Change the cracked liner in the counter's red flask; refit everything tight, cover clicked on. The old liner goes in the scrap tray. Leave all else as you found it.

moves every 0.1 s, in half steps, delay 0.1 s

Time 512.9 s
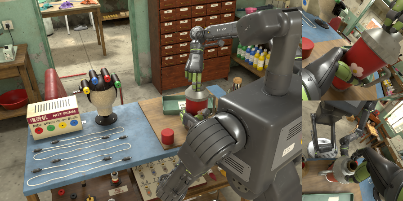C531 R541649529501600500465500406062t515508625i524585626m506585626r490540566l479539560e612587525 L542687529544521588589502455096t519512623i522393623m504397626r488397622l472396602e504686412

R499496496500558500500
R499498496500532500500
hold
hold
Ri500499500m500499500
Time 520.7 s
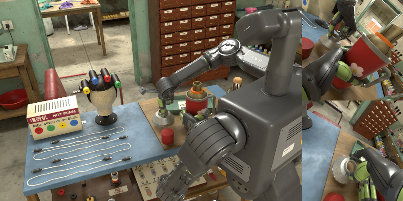C531 R500686533501600500500500600042t517517624i524575625m507575626r490543556l478542551e571607515 L541687529544520588589501455096t519511623i523393623m505397626r488397622l472396602e504686412

R502510500
R502532498
R502542498e498544502
R502540498e505546503
R502526500
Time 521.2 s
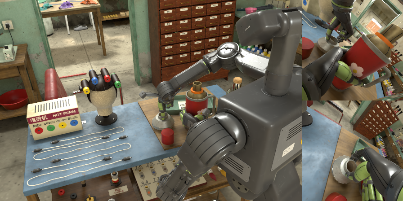C531 R500692533501600500499500600042t517517624i524575625m507575626r490543556l478542551e570612515 L541687529544521588589501455096t519511623i523393623m505397626r488397622l472396602e504686412

R500510498t502536489m499482494
hold
R502502498
Rt502534489i497482496m500483494
Rt500517497i499491499m500491498
Rt500499500i501500500m500500501
Rt500498500i501502500m500502500
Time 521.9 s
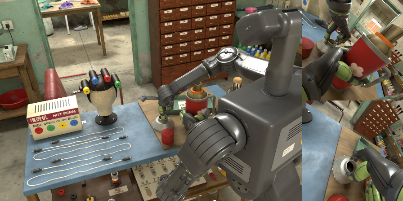C531 R500695533500600500500500600043t517517624i524575625m506575626r490543556l478542551e570615515 L541687529544521588589501455096t519511623i523393623m505397626r488397622l472396602e504686412

Rt500496500i500504500m500504500
Rt500490500i499512500m500512499r500499502l500499502
Rt499486500i499515500m500518499r500499503l500499503
Rt499491500i499514500m501518499r500498507l501497504
Rt499497500i500504500m501513499r500499506l501499505
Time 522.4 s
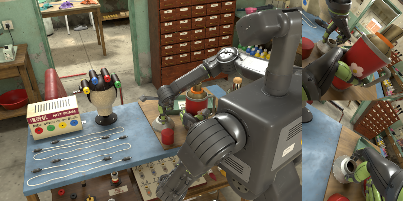C531 R500696533500600500500500600064t516506625i524586626m506585625r490542557l478541553e570616515 L541687529544520588589501455096t519511623i523393623m505397626r488397622l472396602e504686412

Rt499501500i500499500m500499500
Ri500497500m500494501r500500502l500500503
Rr500500502
Rt500501500r500500502l500500502
R502486500r500500502
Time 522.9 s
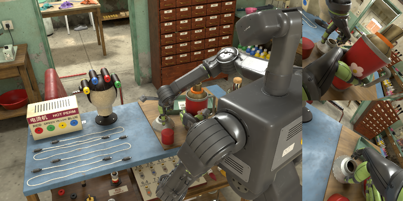C531 R500696533500600500500500600071t515504624i524589626m506591625r490540564l478539558e570616515 L541687529544520588589501455096t519511623i523393623m505397626r488397622l472396602e504686412

R502468500l501500501
R504440499
R512412498
R528392496
R546388495498500500500
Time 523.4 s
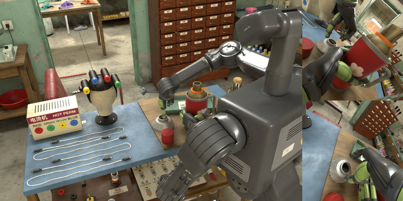C531 R502684533500600500500500600070t515504624i524589626m506590626r490540566l479539560e573608517 L541687529544520588589501455096t519511623i523393623m505397626r488397622l472396602e504686412

R564392493
R578400492
R586408491
R594414489
R594424489
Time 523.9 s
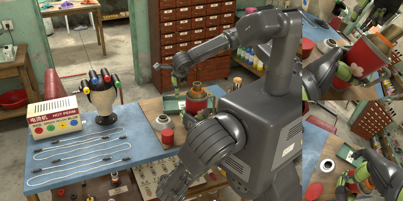C531 R519656531499600500499500600070t515504624i524589626m506590626r490540566l479539560e593590522 L541687529544521588589501455096t519511623i523393623m505397626r488397622l472396602e504686412

R590434490
R572452491
R548476494
R524492497
hold
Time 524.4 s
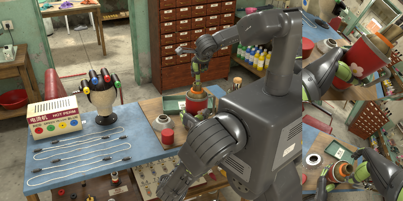C531 R540641529499600500499500600070t515504624i524589626m506590626r490540566l479539560e614582523 L541687529544521588589501455096t519511623i523393623m505397626r488397622l472396602e504686412

R502498498
hold
Rt500498500i500502500m500501500
R497508496m500502500
R495524495
R497540495m500501500 Lt502449501i498525505
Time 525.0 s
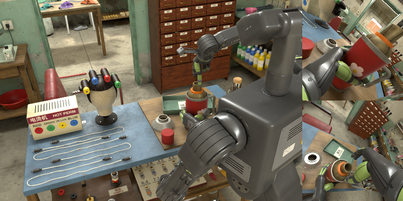C531 R541643529500600500500500600073t515503625i524591626m506591626r490540566l479539560e615582523 L541687529544521588589501455096t519511623i523393623m505397626r488397622l472396602e504686412

R499550496
R500546498
R500534498e491512504
R500518498e494502501
R499506496
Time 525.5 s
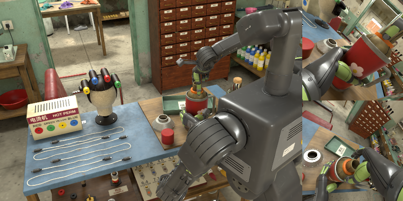C531 R540654529500600500499500600074t515503625i524591626m506591626r490540566l479539560e612587525 L541687529544521588589502455096t519511623i523393623m505397626r488397622l472396602e504686412

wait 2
Rt500501500m500499500
Rt500505500i500496500m500495500
hold
Rt500504500i500496500m500495500
Rt500504500i500496500m500495500
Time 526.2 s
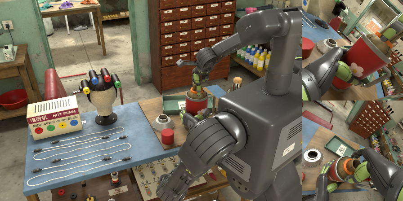C531 R540655529500600500499500600067t515506625i524588626m506588626r490540566l479539560e612587525 L541687529544521588589502455096t519511623i523393623m505397626r488397622l472396602e504686412

Rt500504500i500496500m500495500
Rt500504500i500496500m500495500
Rt500504500i500496500m500495500
Rt500504500i500495500m500495500
Rt500504500i500495500m500500499
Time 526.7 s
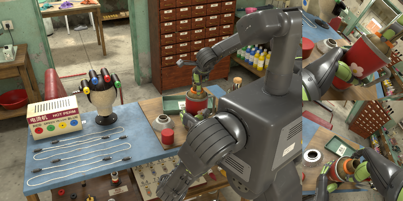C531 R540655529500600500499500600055t515511625i524582626m506581626r490540566l479539560e612587525 L541687529544521588589502455096t519511623i523393623m505397626r488397622l472396602e504686412

Rt500499500i500495500m500501500
Rt500502500i500499500m500498500
Rt500507499i500497499m500495499r500500499l500500499
Rt501512499i499496499m500493499r500500497l500500497
Rt501512499i499495500l501500497
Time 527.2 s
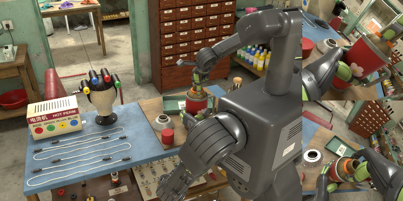C531 R540655529500600500499500600053t515512624i524580626m506580625r490540566l479539559e612587525 L541687529544521588589502455096t519511623i523393623m505397626r488397622l472396602e504686412

R500496498t501512499i499494500m500493499r500500497
R500494498r500500497l501501498
R500492498l500500498
R500488498r500500497l500500498 Lt500449501i498525506m499520501
R500480498l500500498
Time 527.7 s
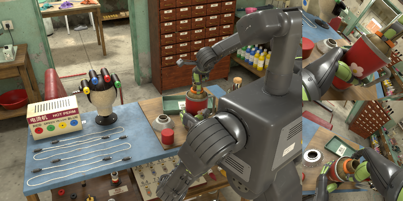C531 R540654529500600500499500600051t515513624i524579626m506579625r490540561l479540555e612587525 L541687529544521588589502455096t519511623i523393623m505397626r488397622l472396602e504686412

R500470498r500501497l500501498
R500460498 Li498530507r501508501
R500452498r500501498l500501498
R500442498
R500436498
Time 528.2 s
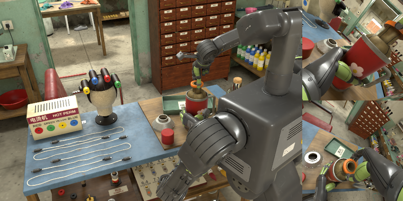C531 R540645529500600500499500600051t515513624i524579626m506579625r490541558l478541553e613583524 L541687529543521588589502455096t519511623i523390622m505397626r488397622l472396602e504686412

R514440499r500501499l500501499
R537450501
R568470504
R600492508r499501499
R620506510e624528487
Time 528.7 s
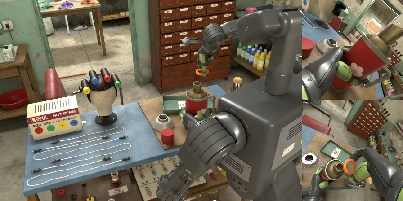C531 R548632530500600500499500600051t515513624i524579626m506579625r490542556l478542551e623579522 L541687529544520588589501455096t519511623i523390623m505397626r488397622l472396602e504686412

R626510509
R618508506
R608510507
R580514504
R545518501
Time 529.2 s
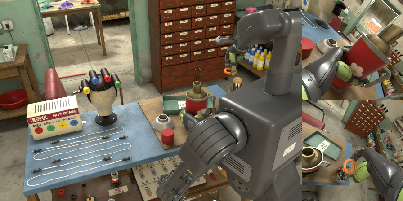C531 R581635533500600500499500600051t515513624i524579626m506578625r490543556l478542551e657591515 L541687529544521588589501455096t519511623i523390622m505397626r488397622l472396602e504686412

R518516500
hold
hold
hold
R500500498
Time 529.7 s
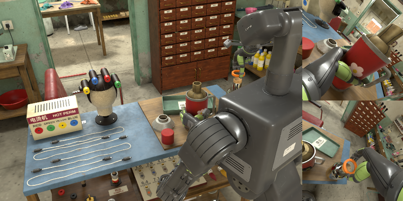C531 R587638533500600500500500600051t515513624i524579626m506578625r490543556l478542551e663597513 L541687529544520588589501455096t519511623i523390623m505397626r488397622l472396602e504686412

R502514500 Li498530507m498519500
R502532500
R500546500
R500552498
R499552496
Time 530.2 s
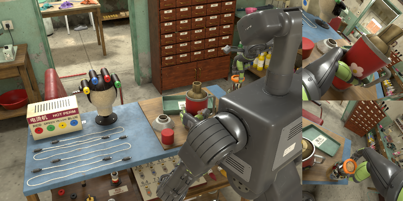C531 R587646534500600500500500600051t515513624i524579626m506578625r490543556l478542551e664599513 L541687529544520588589502455096t519512623i523389622m504397626r488397622l472396602e504686412

R499550496
R500542498
R500530498e502502500
R500514498
Lt501449502i498532507
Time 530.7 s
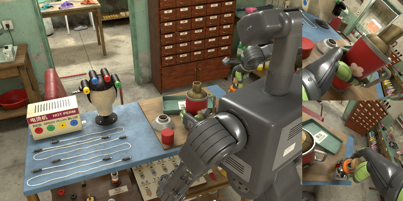C531 R587657534500600500500500600051t515513624i524579626m506579625r490543556l478542551e664602513 L541687529544520588589502455096t519512623i523389622m504397626r488397622l472396602e504686412

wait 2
Rt500506500i500497500m500497500
Rt500501500i500500501m500499500
Rt500498500i500502500m500502500
Rt500496500i500504500m500504500
Rt500490500i500511499m500511500r500499502l500499501
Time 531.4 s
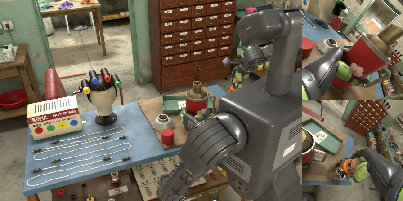C531 R587657534500600500500500600054t515511625i524581626m506580626r490543556l478542551e664602513 L541687529544520588589502455096t519512623i522391623m504397626r488397622l472396602e504686412

Rt500490500i500511500m500512500r501497503l500500503
Rt500494500i500507500m500508500r500498506l500499503
Ri500502500r500499504l501498506
R498484498
R498460498r500500502l500500503
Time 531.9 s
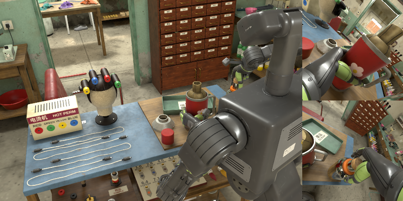C531 R587657534500600500500500600075t515502625i524592626m506592626r490540561l478540556e664602513 L541687529544520588589502455096t519512623i522391623m504397626r488397622l472396602e504686412

R500436498r500500502l500500502
R500418498r500500502
R491412498r500500502
R481418496r500500502
R452440494r500500502l501500501
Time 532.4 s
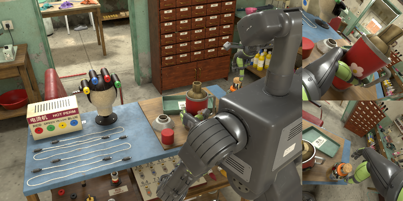C531 R586638534500600500500500600075t515502625i524592626m506592626r490540564l478539559e663598513 L541687529544520588589502455096t519512623i522391623m504397626r488397622l472396602e504686412

R414476489e415438532
R383504487e383438538
R367512487e362448534
R366514485e360466525
R374514485e370480514
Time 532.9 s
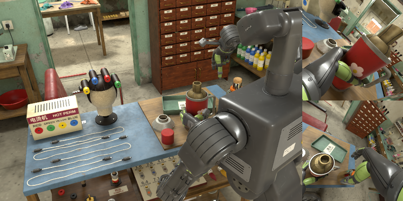C531 R559635531501600500500500600075t515502625i524592626m506592626r490540566l479539560e638583520 L541687529544520588589501455096t519512623i522391623m504398626r488397622l472396602e504686412

R403518487e397492507
R441522492
R473518495
R493508497
hold
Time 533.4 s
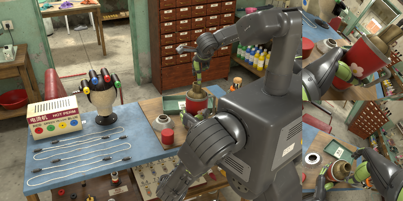C531 R540640529500600499500501600075t515502625i524592626m506592626r490540566l479539560e614580523 L541687529544520588589501455096t519512623i522391623m504398626r488397622l472396602e504686412

R502498498
hold
R500510498t500509500i500491500m500495500
R500530500
R502542500502500500500t500504500i500497500
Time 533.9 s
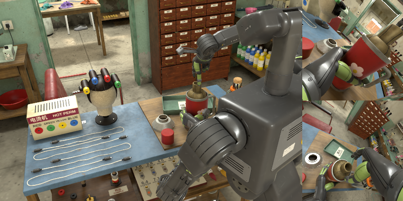C531 R540642529500600500499500600067t515506625i524587626m506589626r490540566l479539560e614581523 L541687529544520588589501455096t519512623i522391623m504398626r488397622l472396602e504686412

R502540500t500503500i500497500m500495500
R500528498t500500499i500500499m500499500
Rt500505500i500497500m500498500r500500499l500500499
Rt500501500i500499500m500498500r500500501 Lt502448501i498531506m499518499
Rt500506500i500497500m500495499r500500499
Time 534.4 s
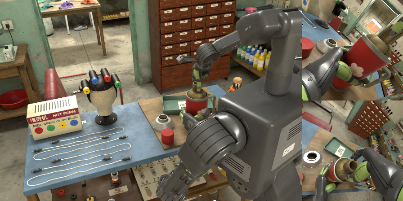C531 R541650529500600500500500600057t515512624i524583625m506585626r490540565l479539559e613585525 L541687529544520588589501455096t519512623i522391623m504398626r488397622l472396602e504686412

Rt500499500i500499500m500498500r500500501l500500501
Rt500504500i500495500m500495500l500500501
R500498498t500504500i500495500m500495500
Ri500495500m500495500
Rt500504500i500495500m500495500
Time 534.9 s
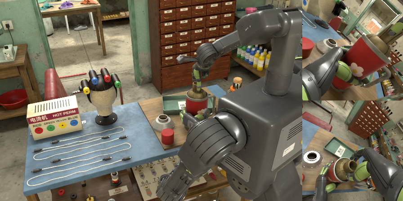C531 R541650529500600500499500600046t515516624i524577626m506578625r490540566l478539560e613585525 L542687529544520588589502455096t519511623i522392623m505397626r488397622l472396602e504686412

Rt500504500i500495500m500495500
Ri500495500m500495500
Rt500504500i500495500m500495500
Rt500504500i500494500m500495500
Rt500499500i500499500m500495500
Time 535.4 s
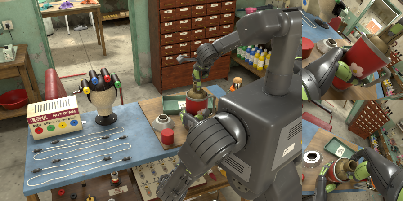C531 R541650529500600500500500600035t515520625i524571626m506571625r490540566l478539560e613585525 L542687529544520588589502455096t519511623i522392623m505397626r488397622l472396602e504686412

Rt500499500m500495500
Rt500506499i499496499m500499499r500500499
Rt501514497i499493498m500497498r500500497l501500498
Rt501513498
Rt501513498i499493499m500495499r500500497l501500497
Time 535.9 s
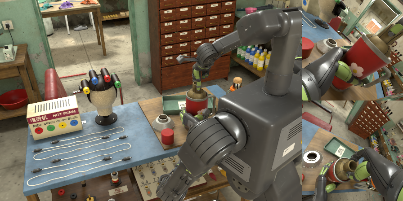C531 R541650529500600500500500600033t515521624i524570625m506568625r490540565l479539559e613585525 L541687529544520588589502455096t519511623i522392623m505397626r488397622l472396602e504686412

R500494498t501513498i499492499r500500497l501500497
R500488498m500495498r500500497
R500478498r500500497l500500498
R500462498r500500497l500500498
R500442498t501514497i499491498l500500498
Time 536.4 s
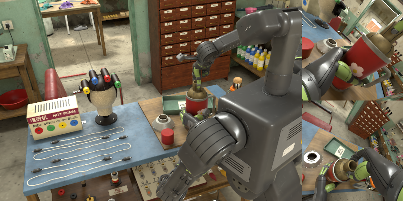C531 R541647529500600500499500600032t515521625i524570626m506568625r490540560l479540555e613584524 L541687529544520588589502455096t519511623i522392623m505397626r488397622l472396602e504686412

R499424496t501516497m500494498r500501497l500501498
R497408496t502517496i499490497m500493498l500501498
R498398498t502518495i499489497l500501498
R500388498500500500500r500501499e509454476 Lt501449501r500509502
R499388496t502518496l500501499e505454473
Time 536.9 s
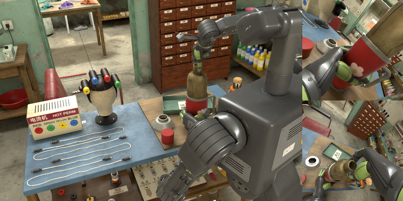C531 R541625530500600500500500600032t515522624i524570626m506568625r490541557l478541552e616576521 L541687529544520588589502455096t519511623i522392623m505397626r488397622l472396602e504686412

R499386496e500454469
R499386496r499501499e500446459
R500388500e498446460
R501402504e498452460
R503428516e500466469
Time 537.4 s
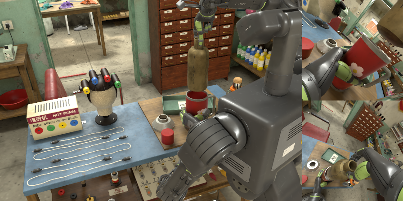C531 R541595530500600500499500600032t515522624i524569626m507568625r490542556l478542551e616563511 L541687529544520588589502455096t519511623i522392623m505397626r487397622l472396602e504686412

R506460529e503488487
R512494547e510508508
R516526566e517524523
R521552581e521536530
R523568591
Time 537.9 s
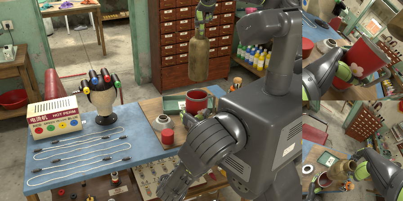C531 R544592542500600500499500600032t515522624i524569626m507568625r490542556l478542551e618561510 L541687529544520588589502455096t519511623i522392623m505397626r487397622l472396602e504686412

R524574597 Lt500449501r501508501
R524574595
R522580585
R518588570
R512590551t503518496r500501500
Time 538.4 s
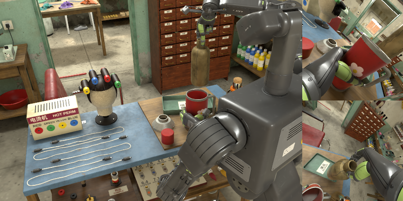C531 R550614568500600500500500600032t515522624i524569626m507568625r490542556l478542551e623574519 L542687529544520588589502455096t519511623i522392623m505397626r487397622l472396602e504686412

R509590533
R504580518
R501568504
R500550498
R499528496
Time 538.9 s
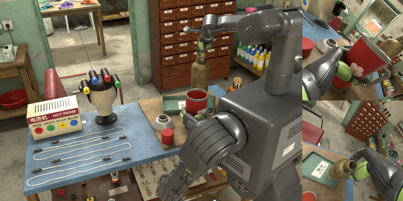C531 R552637575500600500499500600032t516522624i524569626m507568625r490543556l478542551e624585524 L542687529544520588589502455096t519511623i522392623m505397626r487397622l472396602e504686412

R499512496
R499502496 Lt500449501m499519500r501509502
hold
hold
hold
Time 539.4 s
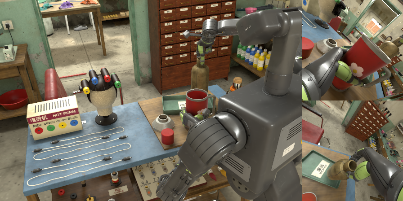C531 R551640575500600500500500600032t516522624i524569626m507568625r490543556l478542551e625586525 L542687529544520588589501455096t519511623i522392623m505397626r487397622l472396602e504686412

hold
hold
R499494496
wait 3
R499512496
R499528496
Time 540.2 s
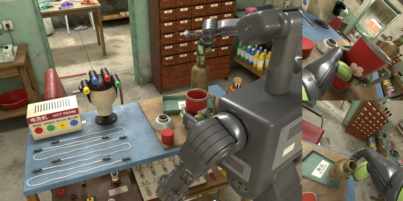C531 R551640575500600500500500600032t516522624i524569626m507568625r490543556l478542551e625586525 L542687529544520588589501455096t519511623i522392623m505397626r487397622l472396602e504686412

R500540498
R500544498
R500536498
R499524496
R499510496
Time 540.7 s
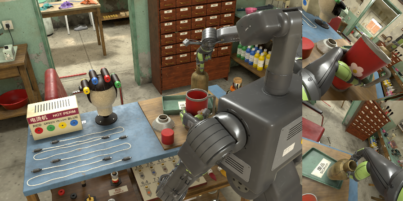C531 R551651575500600500500500600032t516522624i524569626m507568625r490543556l478542551e624591526 L542687529544520588589501455096t519511623i522392623m505397626r487397622l472396602e504686412

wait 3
R500502498t502514497i499492498m499495498
Rt501505499i499497499m500498499
Rt500499500i500501500m500501500
Rt500497500i500503500m500503500
Rt500495500i500505500m500505500
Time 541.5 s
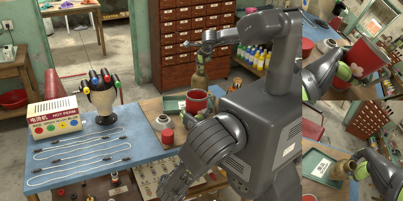C531 R551652575500600500500500600034t515521624i524570625m506569625r490543556l478542551e624591526 L542687529544520588589501455096t519511623i522392623m505397626r487397622l472396602e504686412

Rt500487500i500515500m500516500r500499502l501498502
Rt500490500i500512500m500513500r500498506l501497503
Rt500495500i500507500r500499504l500498505
Rr500499503l500499504
Rr500500502
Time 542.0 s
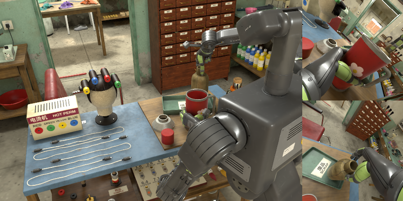C531 R551653575500600500500500600059t515509624i524584626m506583625r490541561l478539554e624591526 L541687529544520588589501455096t519511623i522392623m505397626r487397622l472396602e504686412

R500494498r500500502l501500502
R500476498r500500502l501500502
R500456498r500500502
R501434496r500500502l500500502
R506424489r500500502
